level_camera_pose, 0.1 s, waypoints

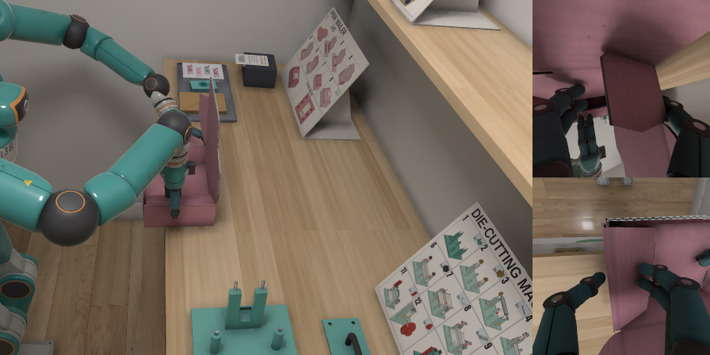R -111 839 933, 0 99 15, -18 -14 97, 45, tips 0 -31 145, 12 32 147, -12 30 147. L -91 865 1133, 51 51 -69, 86 -24 45, 99, tips 0 59 145, 12 -57 146, -12 -57 147. Base. Camera 1723, 8 62 78, 99 -13 0
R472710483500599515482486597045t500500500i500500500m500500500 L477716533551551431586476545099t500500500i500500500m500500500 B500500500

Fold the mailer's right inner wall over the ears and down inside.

R473713483501600508481492598039t500507500i500499500 L478719533552552432585474545097t500499500i500501501m500501500
